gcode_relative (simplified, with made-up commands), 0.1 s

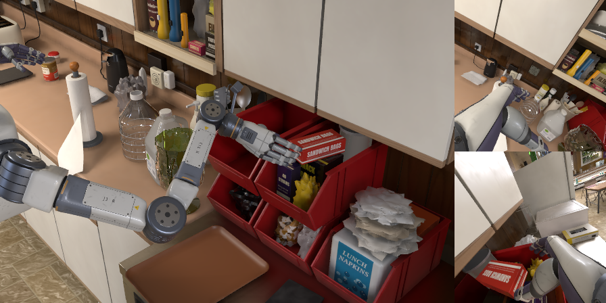R 713 -450 391, 83 -20 -51, -21 -98 4, 86, tips 15 -4 124, 21 98 125, 4 98 125, -12 98 122, -28 98 105. L 387 413 467, 50 -73 -46, -83 -56 0, 96, tips 15 12 123, 21 -106 124, 4 -106 125, -13 -107 122, -28 -104 102. Camera -243 -1304 1152, 56 64 -52, 75 -66 -2

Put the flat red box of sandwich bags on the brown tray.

T1 G91 G1 X3.8 Y2.7 Z0.3 A0.0 B0.0 C0.0 S86.7
